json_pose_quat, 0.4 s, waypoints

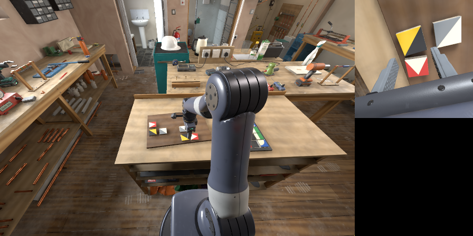R 474 85 68, 1 0 -100, 98 18 1, 58. Base. Camera 21 153 674, 69 -1 -72, -1 -100 0
{"arm": {"position": [0.474, 0.085, 0.068], "rotation": [0.005, 0.642, 0.767, 0.001], "gripper": 0.058}, "base": [0.000, 0.000, 0.000]}

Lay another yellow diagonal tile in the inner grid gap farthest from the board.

{"arm": {"position": [0.475, 0.099, 0.053], "rotation": [0.001, 0.635, 0.773, 0.005]}}
